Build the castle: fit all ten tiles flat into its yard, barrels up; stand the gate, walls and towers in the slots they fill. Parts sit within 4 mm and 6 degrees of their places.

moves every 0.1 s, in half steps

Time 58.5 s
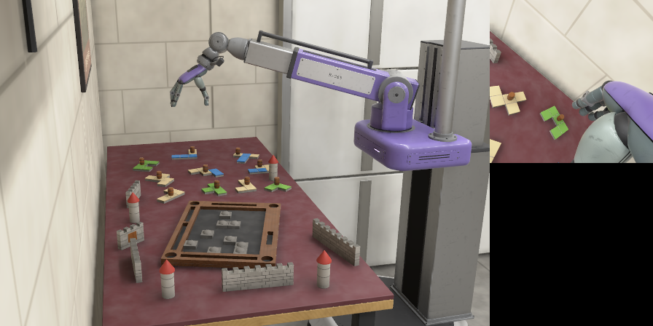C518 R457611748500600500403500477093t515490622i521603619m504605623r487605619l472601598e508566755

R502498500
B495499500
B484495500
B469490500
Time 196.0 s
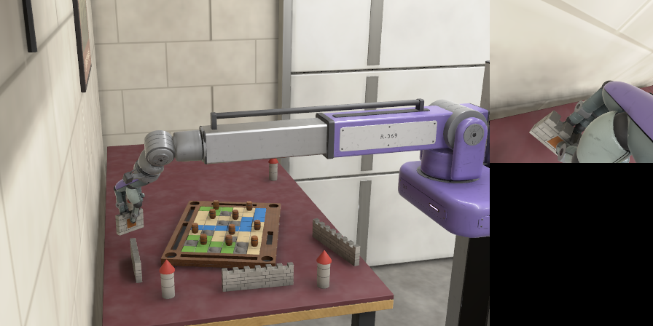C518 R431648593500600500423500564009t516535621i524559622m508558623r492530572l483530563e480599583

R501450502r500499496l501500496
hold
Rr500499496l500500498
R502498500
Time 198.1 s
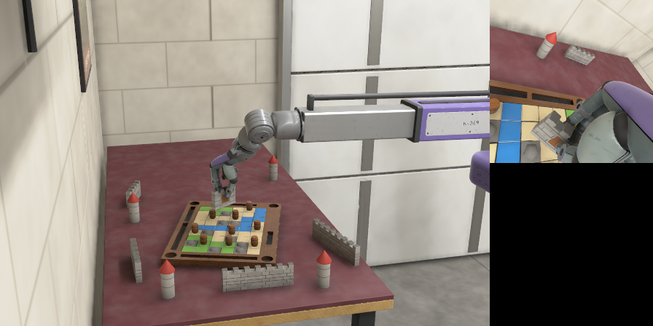C518 R493644619500600500424500565009t515535621i524559622m506558623r492529565l483531556e540594609

B467495500
B477497500
B489498500
hold
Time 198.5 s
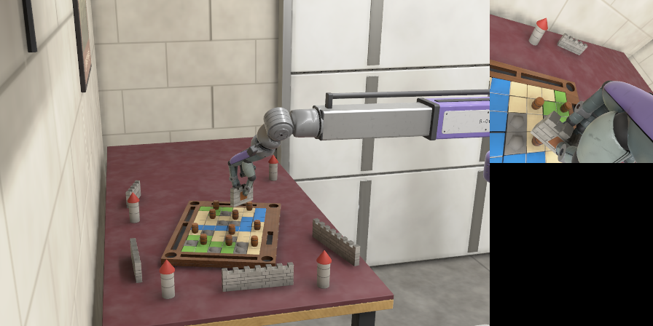C518 R502644622500600500424500565009t515535622i524559622m506558623r492529565l483531556e550594612

hold
hold
hold
R504496499500496500500
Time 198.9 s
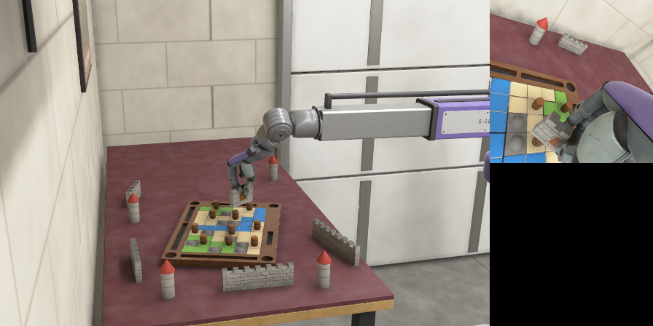C518 R502644622500600500424500565009t515535622i524559622m506558623r492529565l483531556e550594612

R506496493499492498500
R510494484499486496500
R514494475499480494500
R522492460500472492500
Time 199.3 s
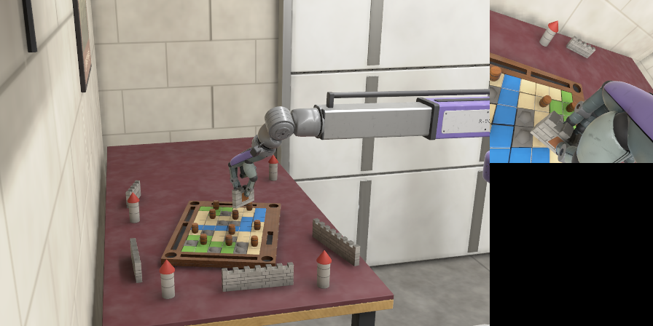C518 R504643619503600500418502557009t515535622i524559622m506558623r492529565l483531556e552593612

R529492445498464489500
R536492435499460487500
R537494431501460488500
R535498430501460488500t500519493
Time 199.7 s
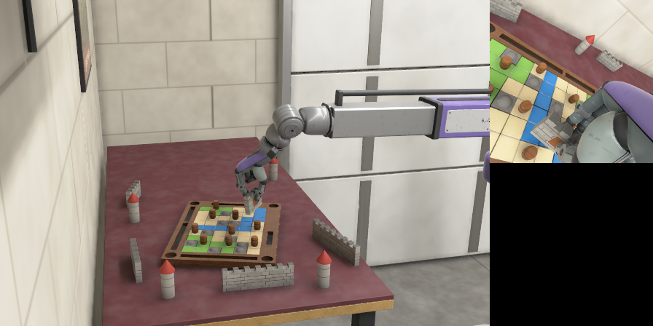C518 R510642607511599503406509534009t515535622i524559622m506558623r492529565l483531556e556591606

R535502430501462486500
R533508438503462486500
R529516445503464488500
R521526462502472492500
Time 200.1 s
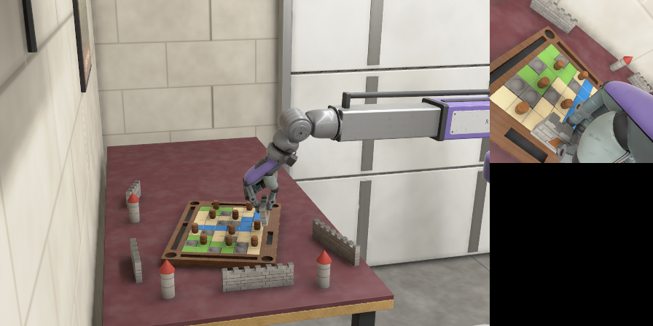C518 R517645593518598509402518508009t515534622i524559622m506558623r492529565l483531556e559591598

R514532475501480494500
R509532490501488496500
R505526497
R501512502
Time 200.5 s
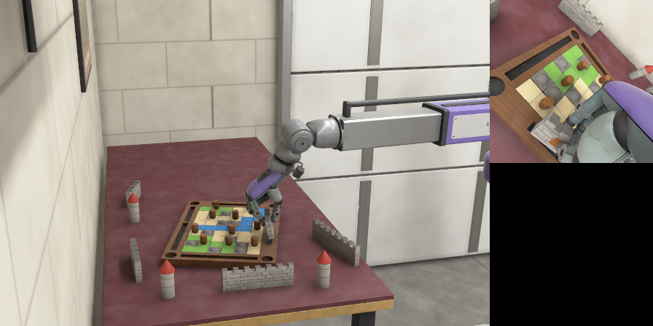C518 R519651590520597512402520499009t515534622i524559622m506558623r492529565l483531556e560596596

R501502502
hold
hold
R500504502500504498500
R500508502501508496500
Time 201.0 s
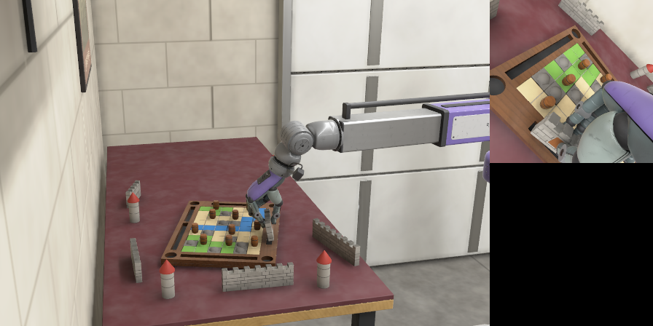C518 R519652590520597512402520499009t515534622i524559622m506558623r492529565l483531556e559597596

R500510502
R500506502500504498500
R500502502500506500500
R500500502502512500500
